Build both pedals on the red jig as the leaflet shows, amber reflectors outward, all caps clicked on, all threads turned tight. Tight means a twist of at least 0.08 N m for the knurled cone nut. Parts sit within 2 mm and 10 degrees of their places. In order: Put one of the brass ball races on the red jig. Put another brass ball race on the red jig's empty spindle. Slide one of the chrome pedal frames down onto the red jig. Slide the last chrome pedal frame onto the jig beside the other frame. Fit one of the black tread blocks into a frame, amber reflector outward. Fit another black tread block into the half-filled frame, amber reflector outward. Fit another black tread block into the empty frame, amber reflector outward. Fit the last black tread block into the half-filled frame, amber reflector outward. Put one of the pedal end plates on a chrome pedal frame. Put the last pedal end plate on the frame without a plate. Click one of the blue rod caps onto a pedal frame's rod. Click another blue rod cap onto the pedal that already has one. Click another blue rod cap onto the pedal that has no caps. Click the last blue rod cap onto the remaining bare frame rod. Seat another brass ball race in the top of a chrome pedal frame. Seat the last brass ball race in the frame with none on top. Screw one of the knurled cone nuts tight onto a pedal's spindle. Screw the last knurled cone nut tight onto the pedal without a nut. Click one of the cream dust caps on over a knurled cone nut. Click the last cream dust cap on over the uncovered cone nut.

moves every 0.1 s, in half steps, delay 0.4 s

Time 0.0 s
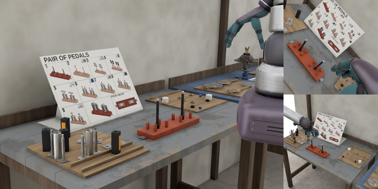C514 R589537573500600500408500540096t515488623i521606624m504606625r487607622l472604602e596444491

hold
Rm500498500
Ri498500500m500481499r500489501l500498501
Ri496500500m500456485r500458494l502476507
Ri495500500m502444462r502436467l506446496
Rm502458456r503448447l507438468
Ri498500500m502482468r502476456l504462454
Rm501496486l502488462
Rm500499494l500500484
Rm500500496r500501495l501500494
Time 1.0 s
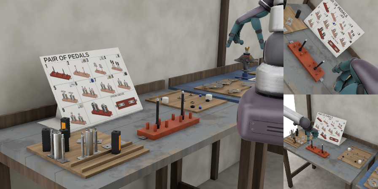C514 R589536573500600500408500540081t515488623i517606624m504562610r488564614l474578609e596444491

Rm500500497r500500498 B502496500
Rr500500498 B507487500
R499500502r500500498 B513473500
Rr500500498 B519461500
B524451500
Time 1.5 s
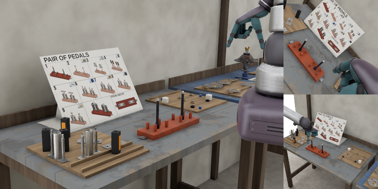C514 R589536574500600500408500540072t515488623i516605624m506544575r490540568l479539560e596444491

B527446499
B527445499
B526449499
B523455500
B518464500
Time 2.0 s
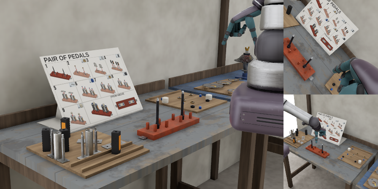C514 R589536590500600500409500540072t515488623i516605624m506544575r490540566l479539559e596444508

B511476500
B505490500
hold
hold
hold
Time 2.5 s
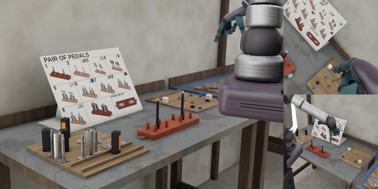C514 R587537621500600499409500540072t515488623i516605624m506544575r490540566l479539559e594444536

hold
hold
hold
hold
R497506503t500504501i500496501
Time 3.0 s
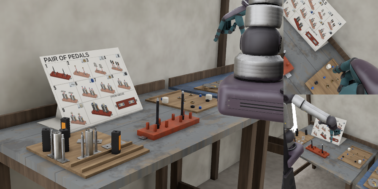C514 R587536622500600500409500541072t515488623i516605624m506544575r490540566l479539559e594444539

R493516510t500512501i500489501
R487534523t500511501i500488501
R479552535500498500500t500512499i499486495
R473574550500496500500t500510494i500487488
R465592563500492500500t500512487i501487483
R460606572500490500500t500511484i501490487
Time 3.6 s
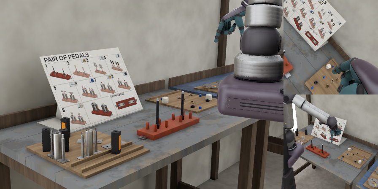C514 R587537623500600500409500541065t515492624i516600625m506544575r490540566l479539559e594444540

R457610575502490501500t501510488i501490494
R457610575502490501500t501511494i500494499
R456610572502490501500t500510497i501493498m500500498r500501499l500501499
R457610573502488501500t500503499i500497500m500500499r500501500l500500501
R457610573502488499500t500501499i500498500l500500501
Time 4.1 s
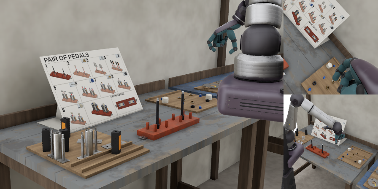C514 R581553633500600499407500537033t516512613i516578609m506544575r490540566l479539559e600449557

R457610573502488499500m500500501
R456608572502490501500t501502500
R456610572502490501500t501509497i502490496m500500499r500500498l500500499
R458608571502490501500t500502500i500499500m500500501r500499500l501500500
R463598562i500502501m500500501
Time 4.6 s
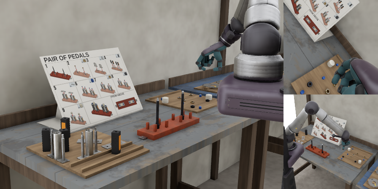C514 R572576649500600499404500529019t516522606i517569607m506544573r490541566l479539560e603465581

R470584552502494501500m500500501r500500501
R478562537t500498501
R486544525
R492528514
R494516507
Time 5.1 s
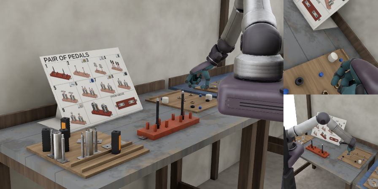C514 R563599665500600499402500522014t517527606i517567607m506544574r490540566l479539560e600487600

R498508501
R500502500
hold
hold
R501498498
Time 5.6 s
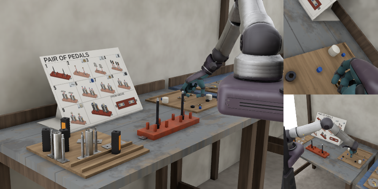C514 R559609671500600500402500521017t517525606i517569608m506544575r490540566l479539560e598497605

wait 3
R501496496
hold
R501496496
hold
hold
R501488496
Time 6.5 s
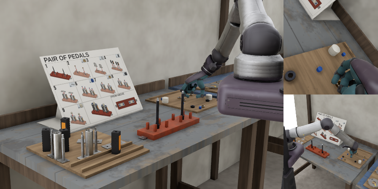C514 R559610671500600500402500521017t517525606i517569608m506544575r490540566l479539560e598498605

R501480496
R501480498
hold
hold
R501498498
hold
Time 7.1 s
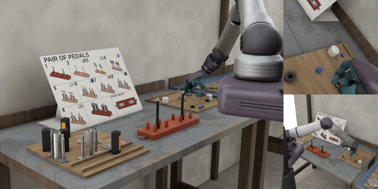C514 R559608671500600500402500521017t517525606i517569608m506544575r490540566l479539560e598497605

hold
B501504500
B504513500
B507521500
B507521500
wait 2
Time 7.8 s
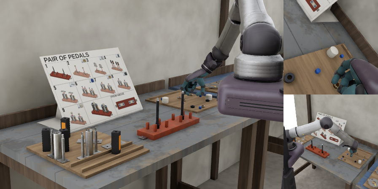C514 R559607670500600500402500521017t517525606i517569608m506544575r490540566l479539560e597496604

hold
hold
hold
hold
hold
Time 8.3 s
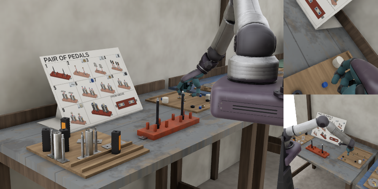C514 R554607664500600500402500521017t517525606i517569608m506544575r490540566l479539560e592496599

hold
hold
R507500492
R515502486500502500500
R531504474500510500500
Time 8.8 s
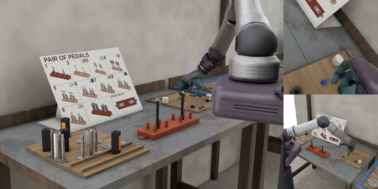C514 R554607665500600500402500521017t517525606i517569608m506544575r490540566l479539560e593496599

R544506465500516500500
R554508458500522500500
R555510454500524500500
R547510460500520500500
R536506469500514500500
R523504480
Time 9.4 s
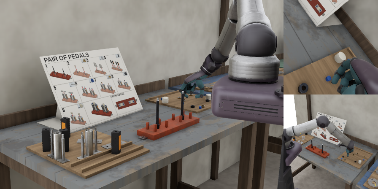C514 R558608662500600500403500525017t517525606i517569608m506544575r490540566l479539560e596494597

R515502486
R509500492
hold
hold
hold
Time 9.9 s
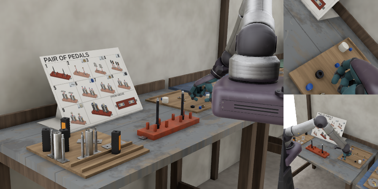C514 R567610655500600500407500537017t517525606i517569608m506544575r490540566l479539560e604490594

hold
R501500498
R500500500
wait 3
R501512498
R499522498
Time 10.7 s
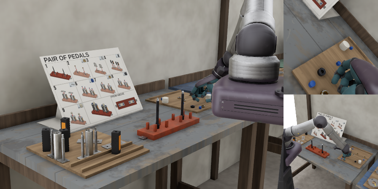C514 R569610654500600500407500537017t517525606i517569608m506544575r490540566l479539560e605490593

R499530498
R499528498
R501522498
R501516498
hold
hold
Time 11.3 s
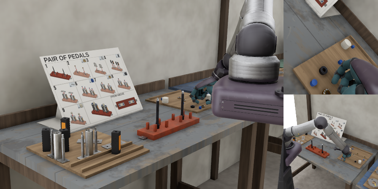C514 R568613654500600500407500537017t517525606i517569608m506544575r490540566l479539560e605492594

hold
R501500498t501505500i500496501
R501498498
Ri500496500
Ri500495500
Rt500501500i501495500
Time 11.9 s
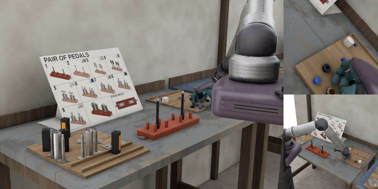C514 R568616654500600500407500537016t517525606i517569607m506544575r490540566l479539560e606494595

Rt500497500
Ri500495500
Ri500495500
Ri500495500
R501498498i501495500
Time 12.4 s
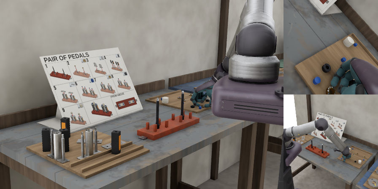C514 R568616654500600500407500537009t518530606i518563607m506544574r490540566l479539560e606494595

R501490498t500503499i500499499
R499480496t500506498i501498498m500500497r500500498l500500498
R496464493500502500500t500508497i501495496r500500497l500500497
R492450483m500500497
R482434463500506500500t500506497i501491495m500500497r500500497l501500497
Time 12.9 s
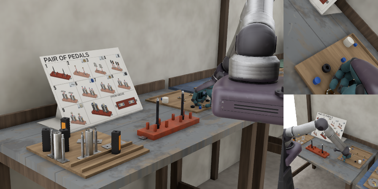C514 R568616654500600500407500537009t518526607i518557608m506544574r490540566l479539560e606494595

R470422439500510500500i502491496m500500497r500500497
R456420416500516500500i502491496m500500497l501501498e490404436
R450422400500520500500m500500497r500500497l500500498
R445430392500522500500
R442436387500524500500m500500497r500501497l500500498
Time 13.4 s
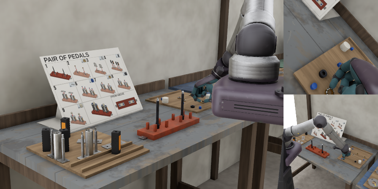C514 R567609652500600500408500538006t518530607i518559608m506544571r490540563l479539557e605487592

R440442384500524500500
R441446382500524500500m500500497r500501498l500501498
R442450380498522499500
R442454380498522499500m500501498r500501498l500501499
R446460392498516499500
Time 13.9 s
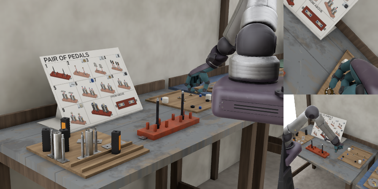C514 R557593632500600501414499551006t518531607i519559609m506544566r490540559l479539554e605469577

R455468407500512500500
R466482432r499501499l500501499e523510494
R474496453
R485506475
R491510487
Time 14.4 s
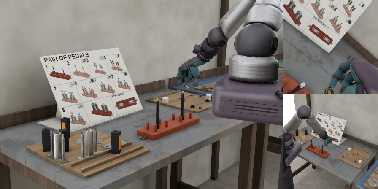C514 R545583608500600500424500565006t518531607i519559609m506545563r490542556l478541552e619465565

R497508495
hold
hold
hold
R500506500492500500500
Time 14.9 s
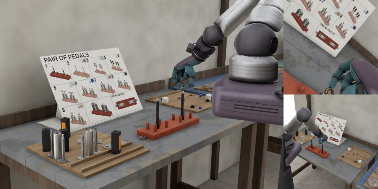C514 R539582598500600500426500567006t518531607i519559609m506545563r490542556l478542551e623468566

R501508504485502500500e442460491
R500508506e436458491
R500506506492500500500e452470494
R499506502e479492502
R500508500e498504508
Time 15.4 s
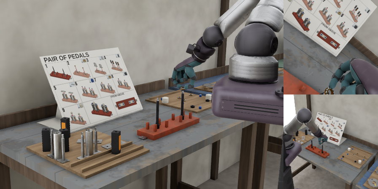C514 R540583598500600498425502567006t518531607i519559609m506545563r490542556l478542551e622468566

R501508498e509512513
R501510498e512516514
R501510498e514518515
R500512500
R500512500
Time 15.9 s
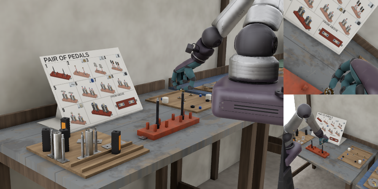C514 R540584599501600493426505567006t518531607i519559609m506545563r490542556l478542551e614463566

R500510500
R501508498
R501506498
R501506498
hold
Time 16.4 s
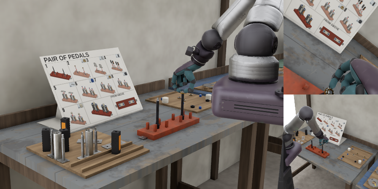C514 R540587599501600493426505567006t518531607i519559609m506545563r490542556l478542551e617467569

hold
hold
R500502500t500502499i501495498
R500500500t500500501i500499500
R500498500t500498500i500502500
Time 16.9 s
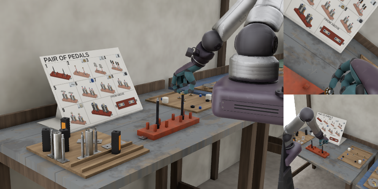C514 R540588599500600493426505567006t518531607i519560609m506545563r490542556l478542551e618469570

R501494498t499495500i499505500
R501490498t499491500i499511499m500499503r500499502l500499501
R501484498t499494500i498509499m500500506r500498506l501498505
R500480500t500498499i499505499m500500506r500499505l500499504
R500474508t500501499m500500506r500499503l501498504
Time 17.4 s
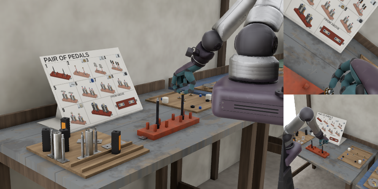C514 R540587599501600493426505567007t518530607i519560609m506545563r490542556l478542551e618468570

R505478533t500502499i500499500m500499505r500500502l501499504
R508484563m500499504r500500502l501499504
R511498595m500500503r500500502l500501503
R513508617504500501500r500500502l500500502
R516520628r500500502e431520550
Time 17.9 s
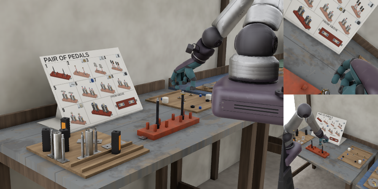C514 R540584600501600493426505567018t518524607i517570608m506544570r490541561l478539556e613463566

R520530629504502499500r500500502e452538563
R522534630504502499500r500500502e459546569
R520536629506500500500e471554571
R519538627506500500500e475562570
R519542627
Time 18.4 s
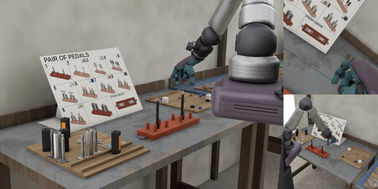C514 R542584618500600493425504567016t517525606i517569608m506544574r490540564l478539559e595458568

R517542624506500500500
R517544624
R518548622506500500500
R517550618
R515550603
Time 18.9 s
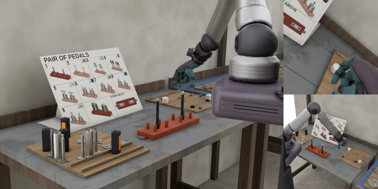C514 R546593648500600496426503567016t517525606i517569608m506544574r490540566l478539560e587469582

R513546583504500501500
R509540555
R506530535
R503522518
R502514509
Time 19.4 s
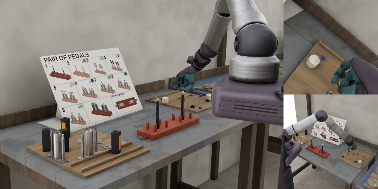C514 R549603671500600498426501567016t517525606i517569608m506544574r490540566l478539560e582487595

R502508501
hold
hold
hold
R501498498
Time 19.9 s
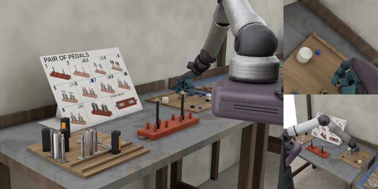C514 R550610680500600500425500567016t517525606i517569608m506544574r490540566l478539560e581497600

hold
R501504498
R501516498
R501526498
R501530498
R501526498502502501500
R501518498
R501512498
